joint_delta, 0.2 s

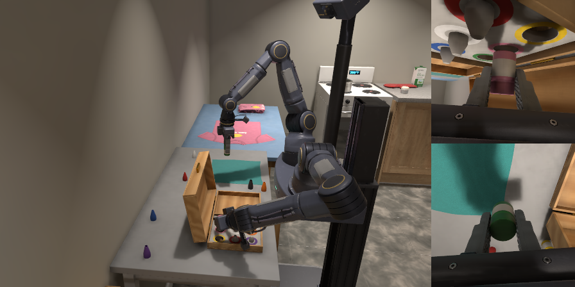R joints -33 27 -22 113 -14 46 8, 401 -139 181, 0 0 -100, -26 97 0, 28. L joints 89 61 57 117 -24 26 -92, 390 259 56, 41 -70 -59, 86 50 0, 28. Torso joints 578. Base. Camera 311 1249 783, 9 -92 -38, -99 -10 0

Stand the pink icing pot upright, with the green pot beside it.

R500500500500500500500494 L496515487493491494494495
